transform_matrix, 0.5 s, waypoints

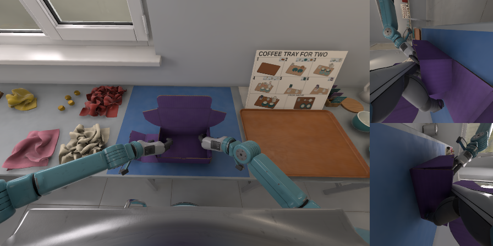R 442 -108 808, 71 -1 -70, 2 100 1, 3, tips 14 38 124, 19 56 125, 3 56 125. L 417 113 820, 72 -5 -69, 4 100 -3, 55, tips 15 -12 124, 21 -82 126, 4 -82 125. Base. Head 0 56. Camera 113 0 1427, 56 0 -83, 0 -100 0
right matrix: -0.702 0.019 0.712 0.442 0.018 1.000 -0.008 -0.108 -0.712 0.007 -0.702 0.808; gripper: 0.003; thumb: 0.014 0.038 0.124; index: 0.019 0.056 0.125; middle: 0.003 0.056 0.125
left matrix: -0.691 0.045 0.721 0.417 0.013 0.999 -0.050 0.113 -0.722 -0.025 -0.691 0.820; gripper: 0.055; thumb: 0.015 -0.012 0.124; index: 0.021 -0.082 0.126; middle: 0.004 -0.082 0.125
base: 0.000 0.000 0.000
head: 0.000 0.981

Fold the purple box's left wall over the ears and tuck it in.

right matrix: -0.695 0.014 0.719 0.444 0.013 1.000 -0.007 -0.108 -0.719 0.004 -0.695 0.801; gripper: 0.000; thumb: 0.019 0.070 0.108; index: 0.020 0.036 0.116; middle: 0.004 0.045 0.119
left matrix: -0.883 0.102 0.459 0.378 0.014 0.982 -0.191 0.103 -0.470 -0.162 -0.868 0.833; thumb: 0.015 -0.012 0.125; middle: 0.003 -0.082 0.125
